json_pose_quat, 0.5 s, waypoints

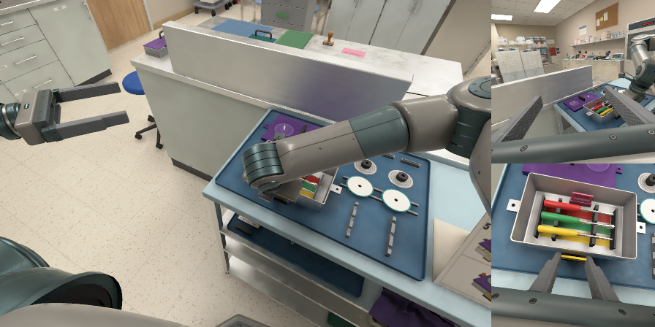R 502 56 49, 43 -10 -90, -18 -98 3, 49. L 448 437 306, 72 -69 -7, -69 -72 4, 128. Base. Camera 128 28 599, 62 21 -76, 32 -95 0
{"right": {"position": [0.502, 0.056, 0.049], "rotation": [0.035, 0.971, -0.084, 0.222], "gripper": 0.049}, "left": {"position": [0.448, 0.437, 0.306], "rotation": [0.269, 0.684, -0.258, 0.627], "gripper": 0.128}, "base": [0.000, 0.000, 0.000]}

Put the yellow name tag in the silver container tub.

{"right": {"position": [0.502, 0.055, 0.045], "rotation": [0.022, 0.970, -0.087, 0.225], "gripper": 0.046}, "left": {"rotation": [0.268, 0.684, -0.258, 0.627]}}
